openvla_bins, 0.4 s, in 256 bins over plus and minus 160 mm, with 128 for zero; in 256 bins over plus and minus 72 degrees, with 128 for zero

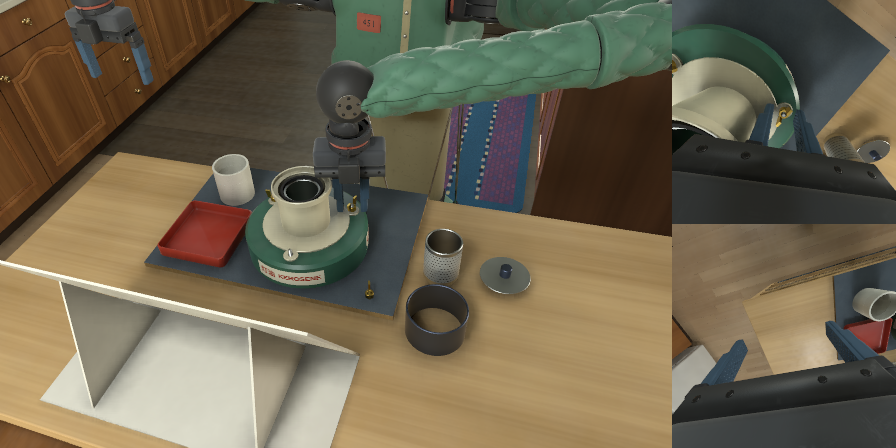R -411 -287 987, 6 73 68, 94 19 -29, 110. L 27 -35 881, 6 73 68, 100 -1 -8, 29. Camera 663, -6 -73 -68

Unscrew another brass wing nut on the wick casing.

128 128 128 128 128 128 255 133 131 114 128 128 128 67
